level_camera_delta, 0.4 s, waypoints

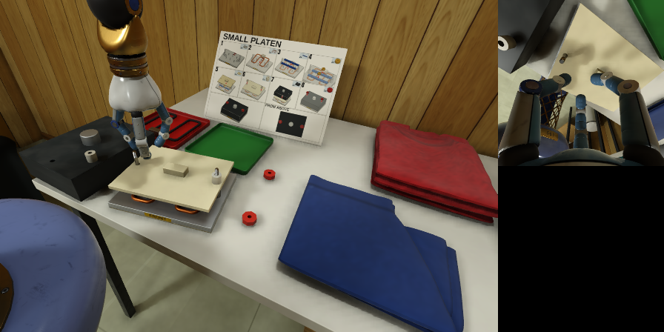R -192 291 442, 1 100 1, 97 0 -24, 36, tips 0 -26 146, 22 13 146, -23 13 146. Camera 416, 4 60 80, 100 -7 0

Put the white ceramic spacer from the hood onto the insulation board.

R369512524500500501501t500500500i500500500m500500500
